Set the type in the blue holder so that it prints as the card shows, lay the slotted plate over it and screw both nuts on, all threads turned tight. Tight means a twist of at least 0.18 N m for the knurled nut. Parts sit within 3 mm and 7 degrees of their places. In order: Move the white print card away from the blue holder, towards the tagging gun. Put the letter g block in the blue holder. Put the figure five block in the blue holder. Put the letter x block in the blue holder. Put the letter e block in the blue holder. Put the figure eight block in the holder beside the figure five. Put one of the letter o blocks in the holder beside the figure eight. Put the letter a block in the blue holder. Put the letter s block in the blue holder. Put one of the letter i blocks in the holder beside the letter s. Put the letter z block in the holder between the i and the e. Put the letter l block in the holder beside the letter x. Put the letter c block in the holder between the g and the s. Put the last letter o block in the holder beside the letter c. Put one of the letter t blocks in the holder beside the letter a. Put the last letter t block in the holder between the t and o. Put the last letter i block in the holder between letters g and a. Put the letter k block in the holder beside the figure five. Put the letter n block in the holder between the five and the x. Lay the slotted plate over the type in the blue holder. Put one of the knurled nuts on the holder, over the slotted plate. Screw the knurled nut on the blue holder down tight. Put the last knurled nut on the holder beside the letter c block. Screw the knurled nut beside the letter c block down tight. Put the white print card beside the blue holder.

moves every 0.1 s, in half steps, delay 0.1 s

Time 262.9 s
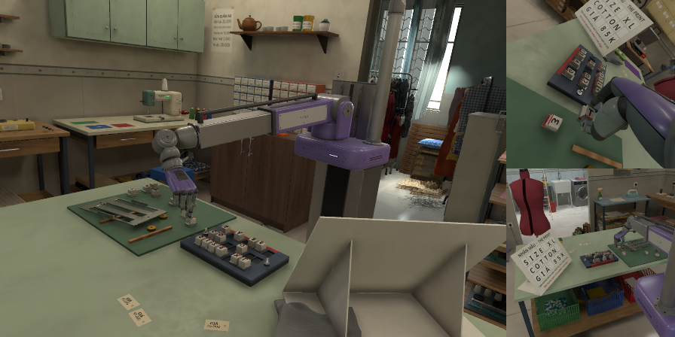C516 R457609501500600500569500427004t515530621i516565622m507533576r492529569l483531561e456555534

R539470480500544500500
R552478470500560500500
R560488464500572500500
R565496462499580501500
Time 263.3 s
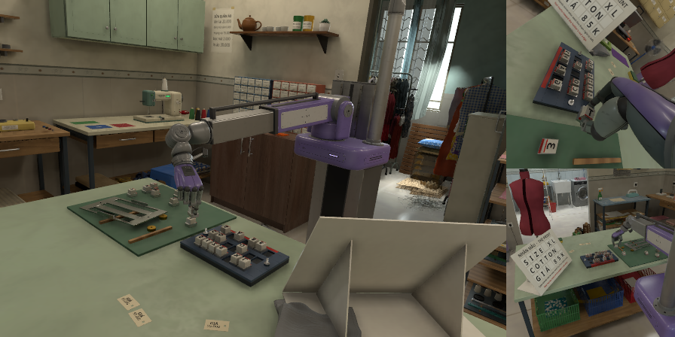C516 R464605497500600501545501411004t515530621i516565622m507533576r492529569l483531561e468551535

R567498462499582501500
R567498459499582501500
R567500459499582501500
R566506461499580501500
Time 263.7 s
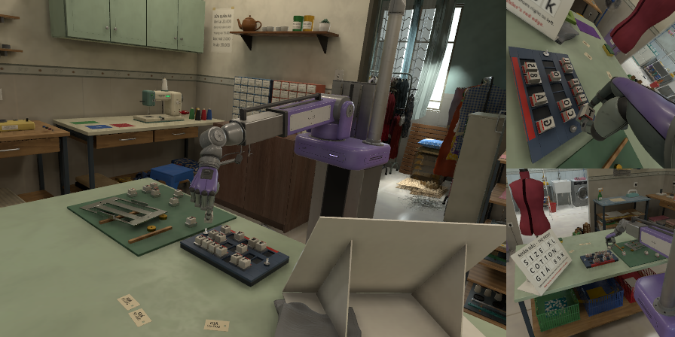C516 R478604488500600501488501401004t515530621i516565622m507533576r492529569l483531561e494550534

R560522464499572501500
R550538468497560503500
R532546481499538501500
R511544494
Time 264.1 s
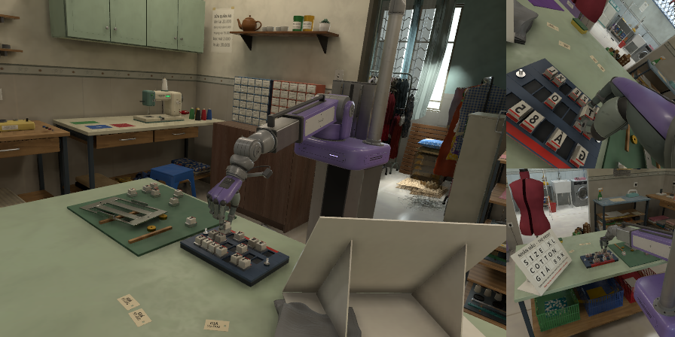C516 R490609480501600500441501420004t515530621i516565622m507533576r492529569l483531561e517554526

R501528501
hold
R500498503
Rt502505499i500496500m500500499r500500498
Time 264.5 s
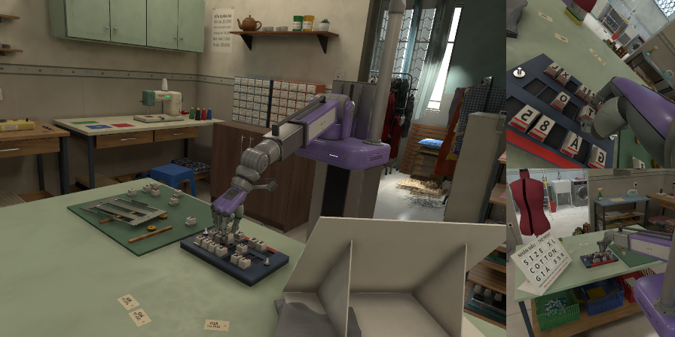C516 R492615479500600500436500423004t515530621i516565622m507533576r492529569l483531561e519560524

hold
hold
Rt500505499i500494499
hold
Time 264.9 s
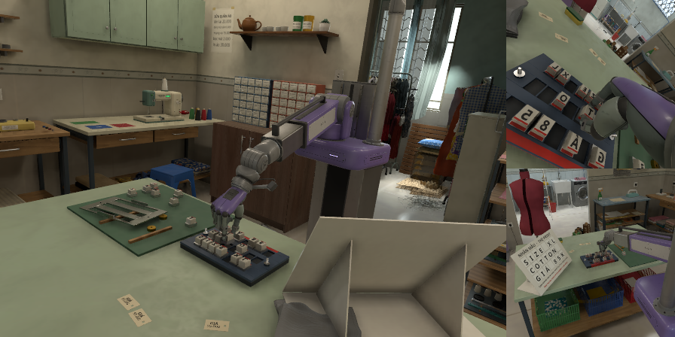C516 R492615479500600500436500423004t516530621i516565623m507533575r492529569l483531561e519560524

hold
Rt500507498
hold
R500500503500498500500
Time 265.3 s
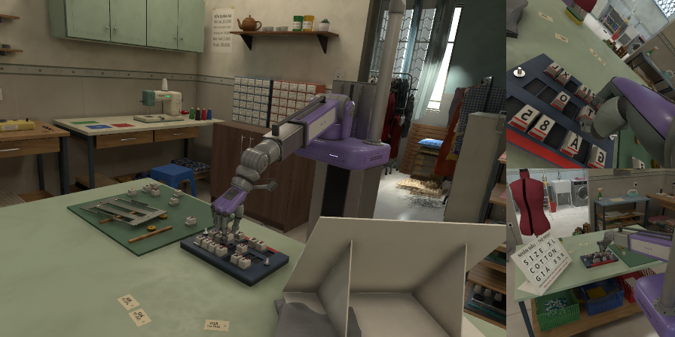C516 R492615479500600500436500423004t516530622i515564622m507533575r492529569l483531561e519560524

R497506503500492500500
R497510503500492500500
R499508501
R500506503500498500500
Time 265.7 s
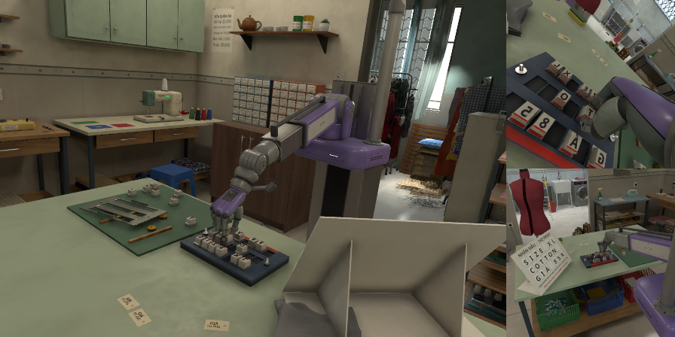C516 R491617479500600500439500421003t516530622i515564622m507533575r492529569l483531561e518561524

R500506503
R500506503
R500506503
R500504503
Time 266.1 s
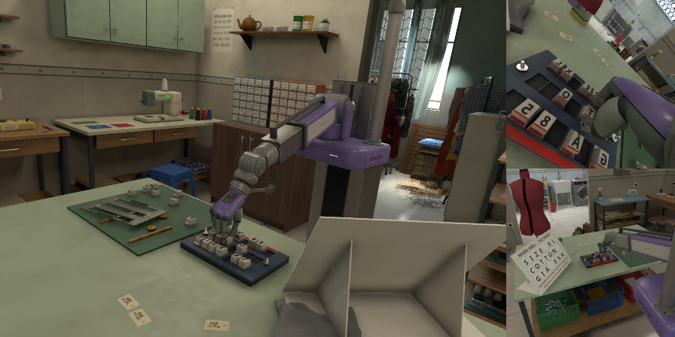C516 R491618479500600501439501420003t516531622i515565623m507533575r492529569l483531561e518562524

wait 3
Rt500503500i501497500r500500499
Rt500499500i500499500r500500499
Ri500501500r499500500
Rr499500500
Rt500499500i500501500r500500499
Rt500498500i500501500r500500499
Rt500495500i500505500
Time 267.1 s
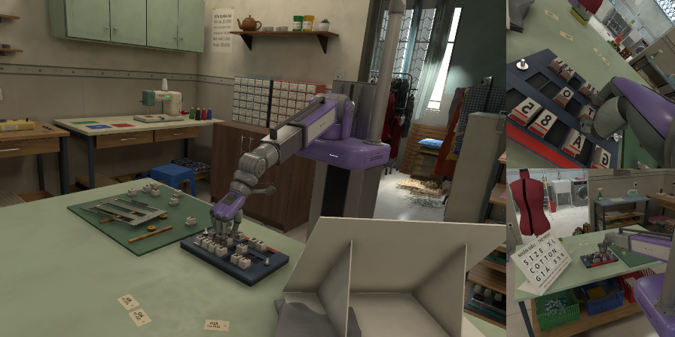C516 R491619479500600500439501420005t516529622i515566623m507533575r492529569l483531561e518563524

Rt500496500
Rt500498500i499505500
Ri500502500m500500502r500500501l500500502
Ri500500499m500501503r500501503
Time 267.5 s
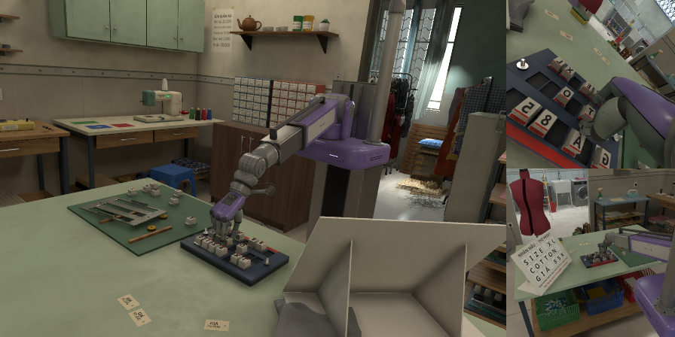C516 R491619479500600501439501420012t516525622i515571623m507533575r492529569l483531561e518563524

Rt500499500i500499500m500501503l500500502
Rm500501503r499501503l500500502
R499496501m500501503r499501503l500500502
Rm500501503r499501503l500500502
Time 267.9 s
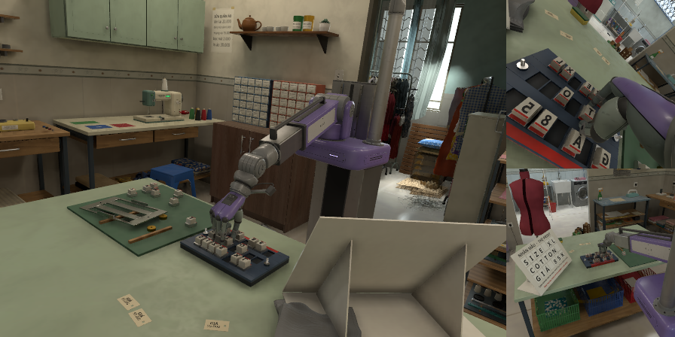C516 R491619479500600501439501420013t516525622i515571623m507534579r492530573l483531564e518563524

R500496503m500501503r500501503l500501502
R500492503m500501503r500500504l500502506
R501486501m499502505r500500503
R501476501
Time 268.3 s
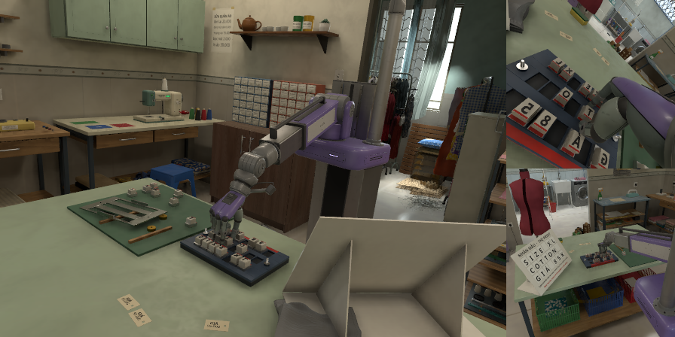C516 R491618479500600500439501420013t516525622i515571623m507535583r491531577l482532568e518562524

R500466503
R497458506m500500501l500500501
R493452513
R483450531
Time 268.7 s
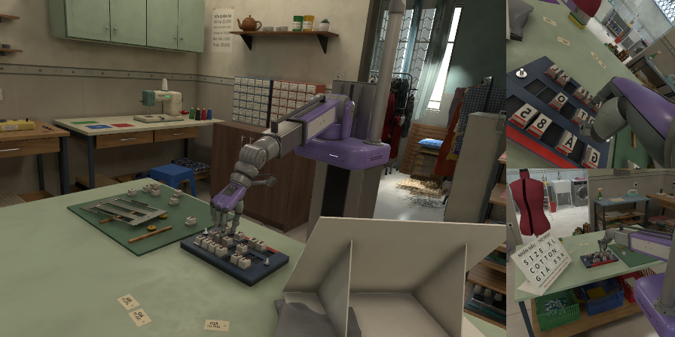C516 R491611480500600500439500420014t516525622i515571623m506537587r491531579l482532570e518557525

R470454557
R454464581
R445480600500502500500
R438492610
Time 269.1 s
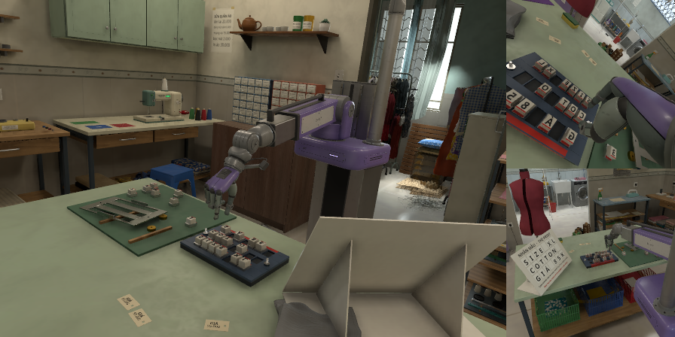C516 R484603492500600500439500421014t516525622i515571623m506536587r491531579l482532570e514550534

R436498611
R438498610
R436498611
R436498611500502500500
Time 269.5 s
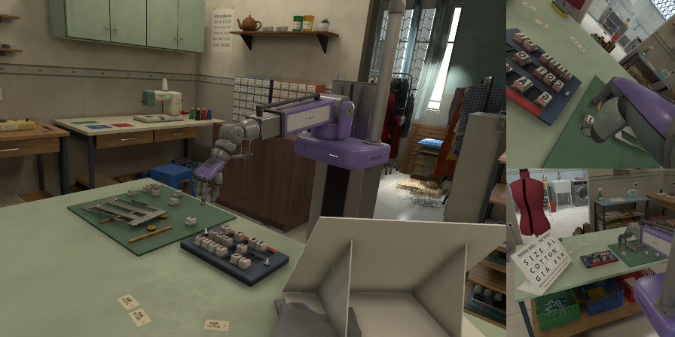C516 R471603515500600500439500421014t516525622i515571623m506536587r491531579l482532570e504549554

R438500610
R438500610
R438500610
R438498610501502501500
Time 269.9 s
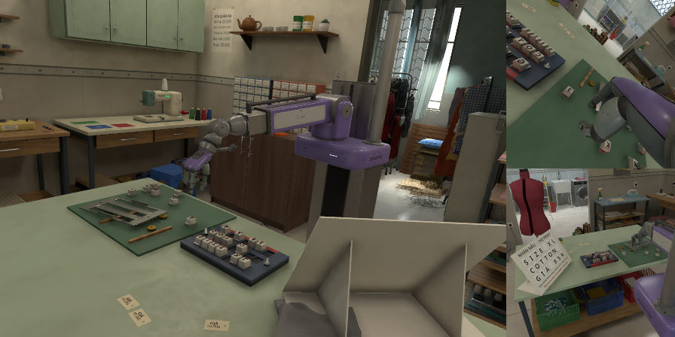C516 R458603538501600499438500421014t516525622i515571623m506536587r491531579l482532570e494549573

R438498610
R438498610
R438500610
R442508603
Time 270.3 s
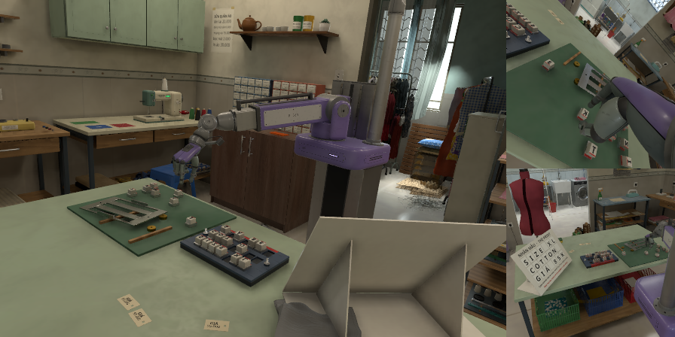C516 R444603561500600499438499422014t516525622i515571623m506536587r491531579l482532570e484549591

R452522587
R465534561501502501500
R481538534
R493528513
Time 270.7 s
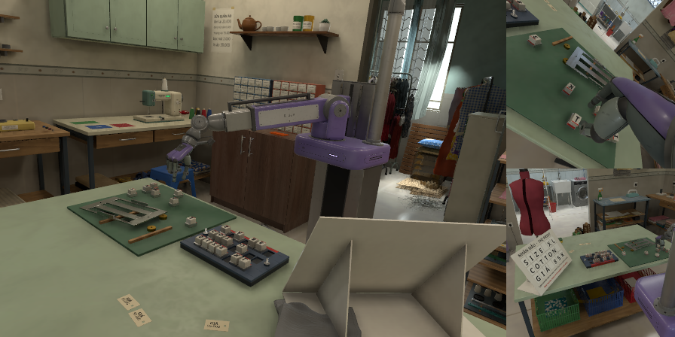C516 R435608577500600499437499422014t516525622i515571623m506536587r491531579l482532570e474553606

R500514503
hold
hold
R500498500
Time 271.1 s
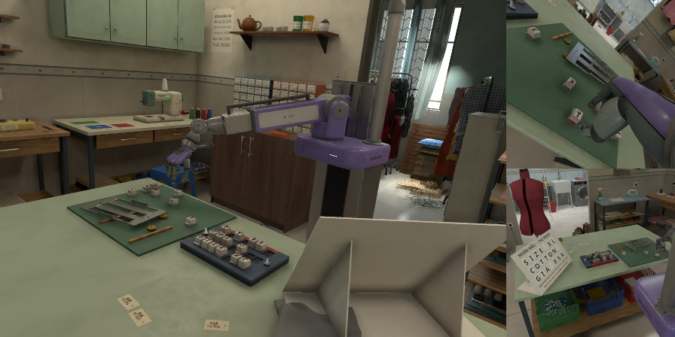C516 R435611578500600500437500422014t516525622i515571623m506536587r491531579l482532570e474556607

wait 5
R503500500
hold
hold
R500498500
hold
hold
R504514496500502500500
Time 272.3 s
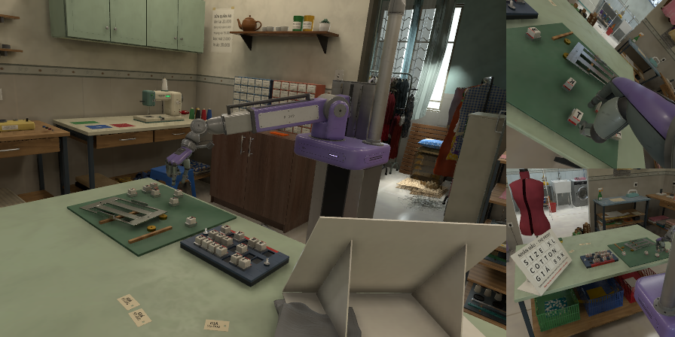C516 R435611577500600500437500422014t516525622i515571623m506536587r491531579l482532570e474556607

R507530490
R506536491
R503536497
R501528501
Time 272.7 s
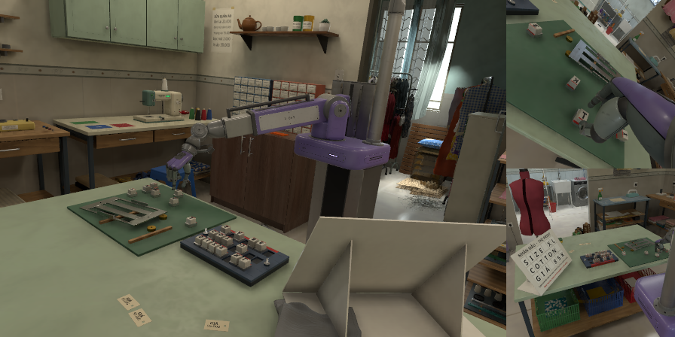C516 R436616576500600500436500423014t516525622i515571623m506536587r491531579l482532570e475560605

R500522503
hold
R500502500
hold
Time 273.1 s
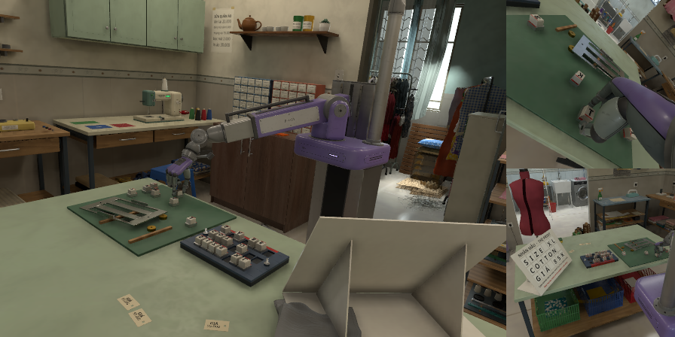C516 R436621576500600500436500423014t516525622i515571623m506536587r491531579l482532570e474564605

Rt499503500i500493499
Rt500504500i501492499
hold
Rt500504500i500499500
Rt500499500i500504500
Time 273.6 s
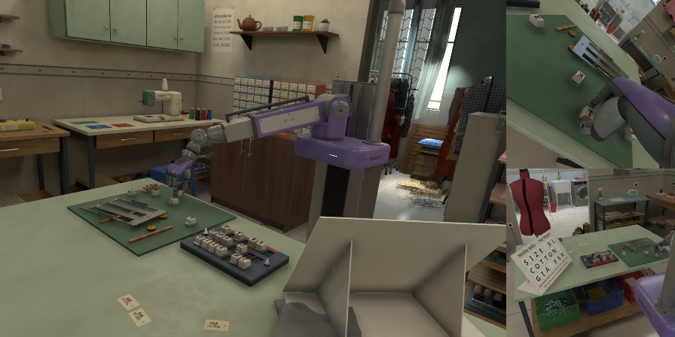C516 R436621576500600500436500423008t515528622i516564622m506536587r491531579l482532570e474564605

Rt500503499i500499500m500499499r500500498l500500499
Rt500505499i500497500m500498496r500499496l501499497
Ri500496500l501499496
Rt500505499i500496499m500498496r500499496l501499496
